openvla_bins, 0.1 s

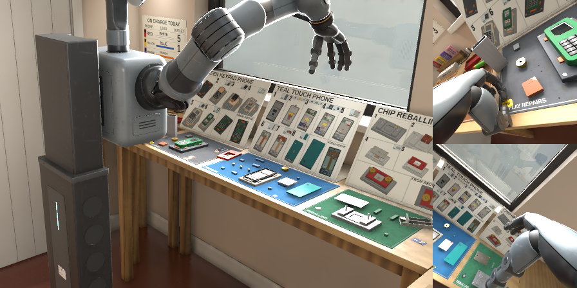R 309 -219 1400, -2 95 32, 73 -20 65, 96, tips 17 -13 122, 29 106 123, 6 107 125, -18 107 121. L -282 -8 2093, -2 95 32, -44 28 -85, 2, tips 17 -33 108, 25 -58 109, 6 -44 67, -13 -41 60. Base. Camera 667, 3 -95 -32

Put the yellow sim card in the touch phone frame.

128 128 128 128 128 128 255 128 128 128 128 128 128 128 128 128 128 128 128 128 125 127 128 128 128 0 128 128 128 128 128 128 128 128 128 128 128 128 128 128 128
